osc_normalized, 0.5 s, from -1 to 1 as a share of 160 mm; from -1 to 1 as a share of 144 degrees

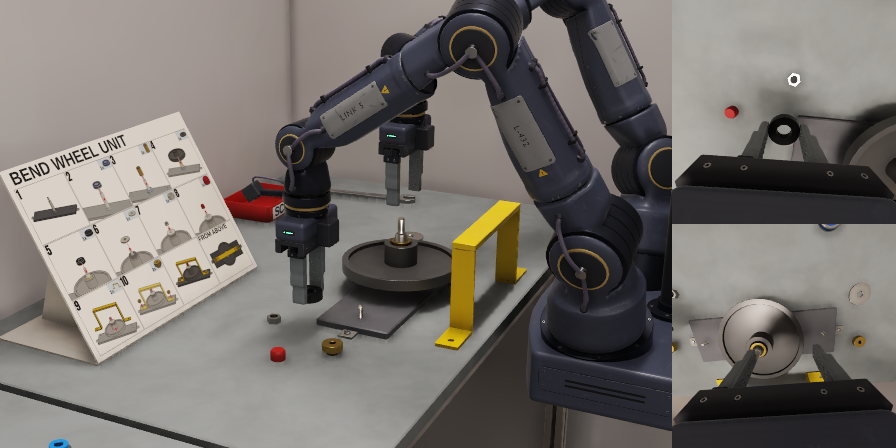R 418 30 1015, 1 0 -100, 0 -100 0, 81. L 458 294 930, -1 1 -100, 1 -100 -1, 43. Base. Camera -227 1544 1527, 43 -84 -33, -89 -45 -1

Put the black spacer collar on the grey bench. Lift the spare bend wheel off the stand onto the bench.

[-0.101, 0.292, -0.410, 0.000, 0.000, 0.000, -0.47, 0.040, 0.132, -0.325, 0.000, 0.000, 0.000, 0.38, 0.000, 0.000, 0.000]
